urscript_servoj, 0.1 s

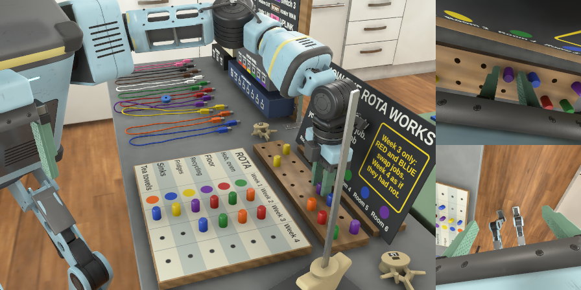R joints 151 27 -94 94 -64 97 -113, 492 -108 1043, 0 0 -100, 0 -100 0, 110. L joints -45 127 55 70 106 -70 72, 583 476 779, -1 0 -100, 87 -50 -1, 30. Torso joints 322. Base. Camera 917 -196 1307, -60 62 -51, 72 69 -1
servoj([2.6426, 0.4770, -1.6488, 1.6420, -1.1154, 1.6914, -1.9661]) # right
rq_move(0) # right
servoj([-0.7779, 2.2081, 0.9591, 1.2240, 1.8576, -1.2280, 1.2491]) # left
rq_move(184) # left
set_torso([0.322])
set_base([0.000, 0.000, 0.0000])

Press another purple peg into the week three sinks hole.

servoj([-0.7857, 2.2094, 0.9577, 1.2221, 1.8574, -1.2182, 1.2486]) # left
set_base([0.000, 0.000, 0.0003])
